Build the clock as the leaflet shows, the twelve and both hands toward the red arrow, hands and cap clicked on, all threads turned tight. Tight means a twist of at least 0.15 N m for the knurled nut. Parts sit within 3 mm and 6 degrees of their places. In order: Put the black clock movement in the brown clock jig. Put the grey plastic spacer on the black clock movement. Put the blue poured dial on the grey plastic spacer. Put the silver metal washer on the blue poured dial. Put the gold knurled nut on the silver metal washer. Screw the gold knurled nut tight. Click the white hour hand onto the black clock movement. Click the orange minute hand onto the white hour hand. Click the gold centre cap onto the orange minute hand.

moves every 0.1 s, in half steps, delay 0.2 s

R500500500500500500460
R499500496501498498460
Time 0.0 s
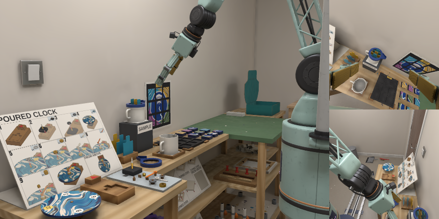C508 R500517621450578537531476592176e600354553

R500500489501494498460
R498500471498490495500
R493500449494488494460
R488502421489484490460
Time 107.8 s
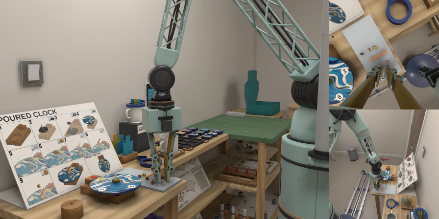C508 R498597509500600500595500532020e536400514

R500490500
R501478498500500500508
R505470493505502498500
R504470489511504493500
R505480485521506490500
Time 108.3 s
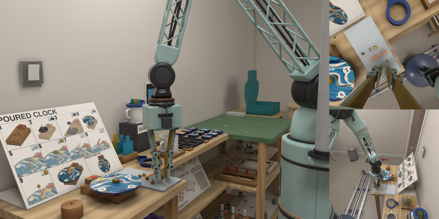C508 R498592508501600502595498531023e539398514

R505492485527506491500
R504498482534504495500
R505498485539502499500
R505498485541500504500
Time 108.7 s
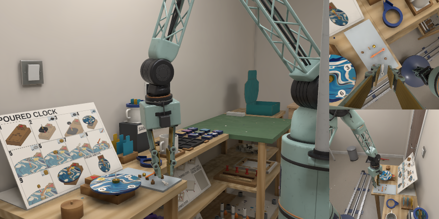C508 R500590506507598518596489527028e540399502

R505498487543498509500
R504496484545496516500
R504498482546492521500
R504500482544488525500
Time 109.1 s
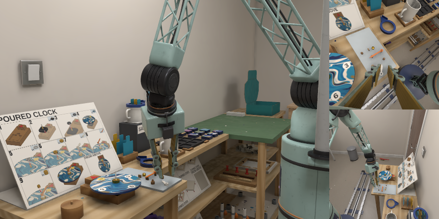C508 R501589503500589546596487524028e541404483

R504500484541486528500
R500500487532486524500
R501502492522488516500
R501502496512494509500
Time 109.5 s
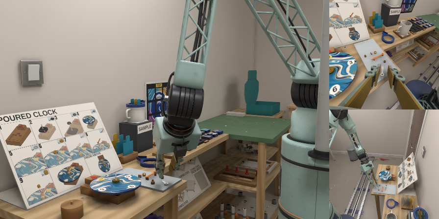C508 R501588500481572567595497530028e542413461

hold
hold
hold
R500504500
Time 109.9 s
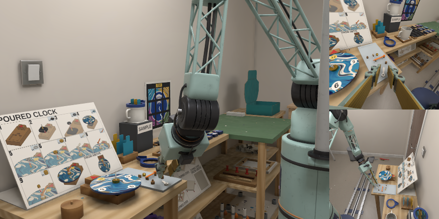C508 R501589499477568570595499532028e542416456

R502508501
R502514501501500498500
R500518500
R498522499
R500522500500498500500
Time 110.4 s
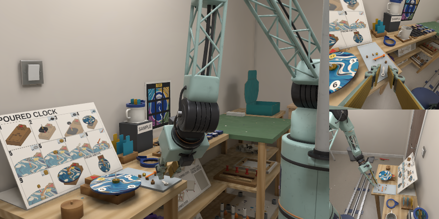C508 R501591499477568570595498532028e541419455

R502516501
R502510501
R500504500
hold
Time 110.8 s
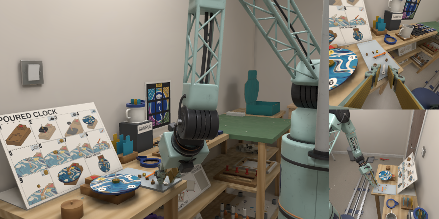C508 R502595499477568570594498533028e539422453

hold
R501500498500500500472
hold
hold
hold
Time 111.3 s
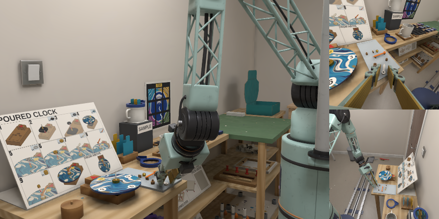C508 R502595499477568570594498533022e539422453

hold
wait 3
R499492502
R498478499
R494454498500494500500
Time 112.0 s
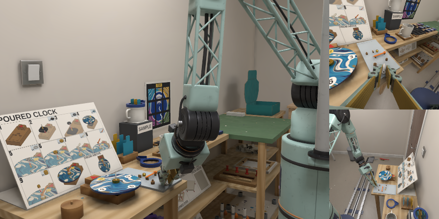C508 R502595499477568570594498533014e539422453

R486432493500486500500
R463424484501476503500
R437430473502466505500
R416450463504458506500
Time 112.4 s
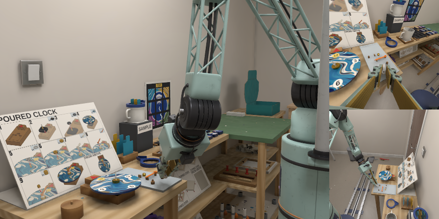C508 R498582497470568566590499543014e547410459

R405468457504456506500
R399482455504454508500
R401490456504456508500
R414498460502460507500
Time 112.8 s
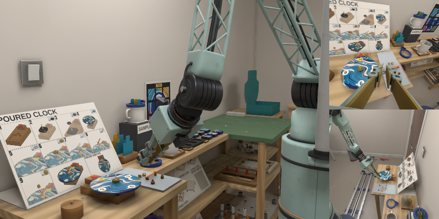C508 R478574489450566556574499567014e550406463

R431506468500466506500
R458510481498474506500
R480512491499484504500
hold
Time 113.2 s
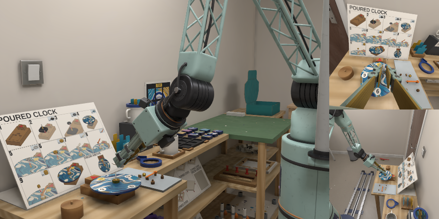C508 R464574482437564544557499582014e547408465

R498504499
hold
hold
R500502500501500498500
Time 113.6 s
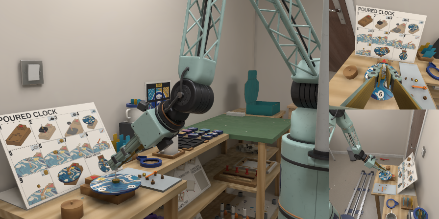C508 R463575482435563542554500584014e546408465

R498504499499502496500
R498508499499504496500
R498512499499504496500
R498512499499502496500
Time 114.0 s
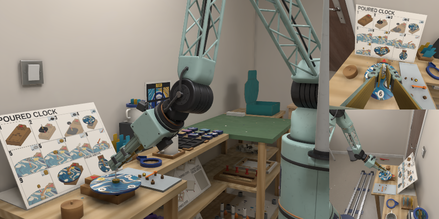C508 R463576482437564543555499583014e545408465

R500512500499502497500
R500512500
R500512500
R500512500
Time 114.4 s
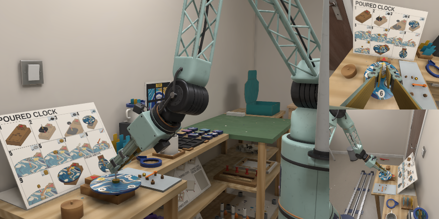C508 R463578482439566544557498582014e544410464

R500512500
R500512500
R500512500
R500510500
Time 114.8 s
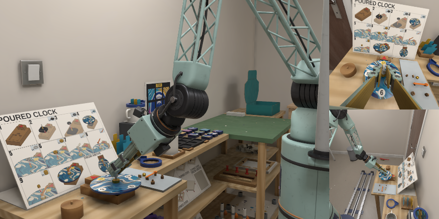C508 R463581482439566544557498582014e542412463

R497512501
R497512501
R497512501
hold
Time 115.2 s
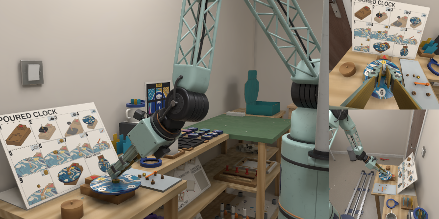C508 R463582482439566544557498582014e541413462

hold
R499506502
R500502500500500500513
hold
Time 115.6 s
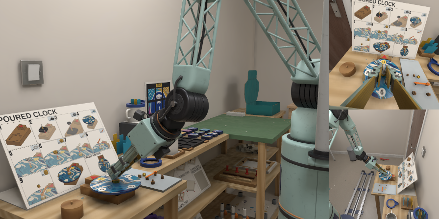C508 R463582482438566544557499582014e541413462

hold
hold
R500498500
hold
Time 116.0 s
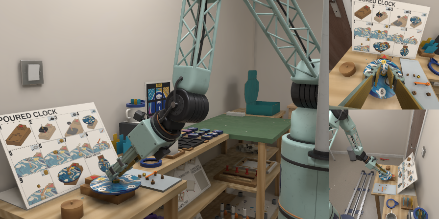C508 R463583482439566544557498582027e541414462

hold
hold
R500490500
R501476503498502499500
R509460512492512497500
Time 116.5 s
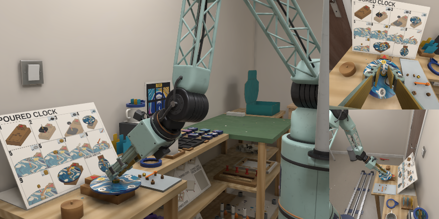C508 R462582482439566544557498582027e542413463

R516456525488524493500
R527468542481538489500
R535488555475546487500
R539502561471552487500
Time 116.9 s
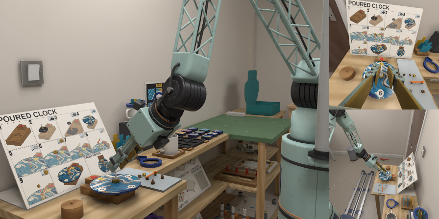C508 R466574487449572547570503572027e547404471

R542506560467552486500
R540510559467552486500
R538510559466552488500
R537512556465552490500
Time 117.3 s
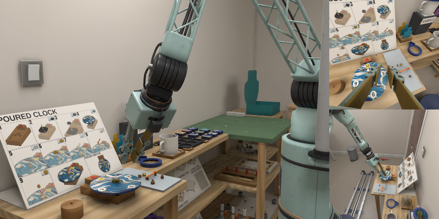C508 R473574498469584544589509545027e548398486

R539512557465552491500
R537516556464552493500
R535518555466554494500
R536524553468554495500
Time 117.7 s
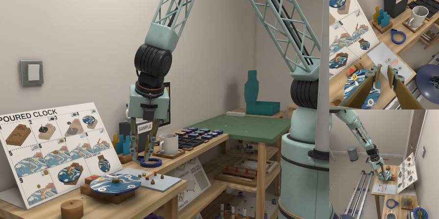C508 R482577510489595530599510506027e547394503

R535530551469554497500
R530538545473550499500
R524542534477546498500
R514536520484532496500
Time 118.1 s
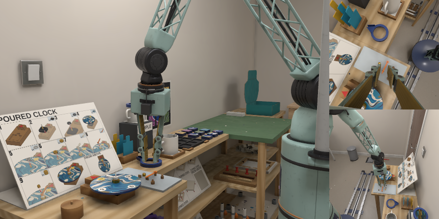C508 R489582521498599510594505465027e544394520

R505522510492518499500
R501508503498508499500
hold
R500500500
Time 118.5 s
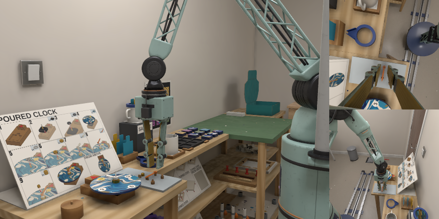C508 R491589525500600500584500446027e540397526

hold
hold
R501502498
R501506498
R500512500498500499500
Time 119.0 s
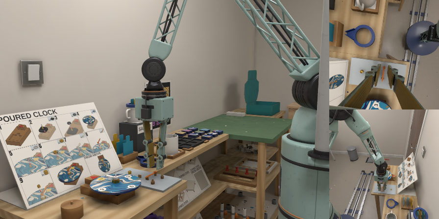C508 R491589524500600500584500446027e539397525

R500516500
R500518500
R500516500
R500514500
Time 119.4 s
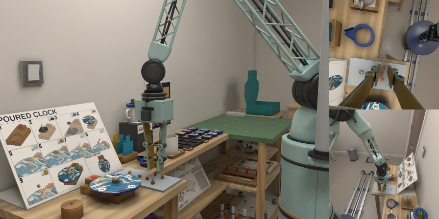C508 R491592524501600500584499446027e537399526

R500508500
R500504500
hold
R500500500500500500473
